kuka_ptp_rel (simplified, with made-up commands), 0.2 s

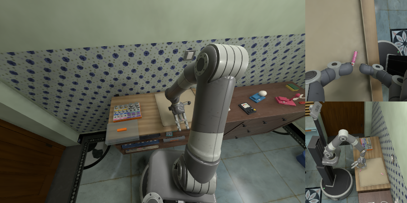R joints 3 29 12 125 152 -50 50, 465 -41 903, -8 -37 -92, -99 -9 12, 12, tips 0 -19 158, 30 121 160, 0 17 160, -30 124 157. Torso joints 789. Base. Camera 16 162 1652, 62 4 -78, 7 -100 0

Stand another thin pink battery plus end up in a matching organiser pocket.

PTP_REL {A1 -1.98, A2 1.58, A3 -1.52, A4 -2.72, A5 4.33, A6 -4.51, A7 6.41}
GRIP(12.1)
